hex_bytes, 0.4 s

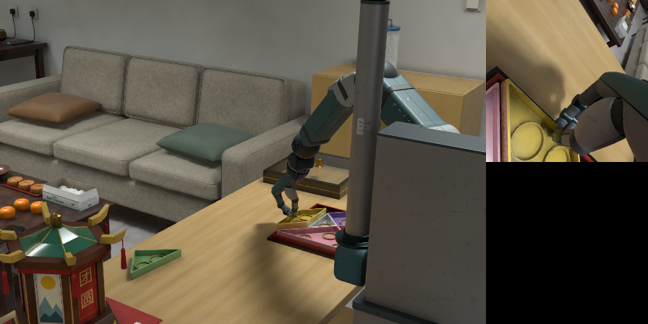R 152 787 1799, 33 95 0, -76 26 60, 0, tips 14 39 124, 20 53 125, 5 54 125. Base. Camera 834, 0 33 94, 100 -1 0

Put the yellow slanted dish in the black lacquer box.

81280F860800800800FFF800800800800800800800800800800800800
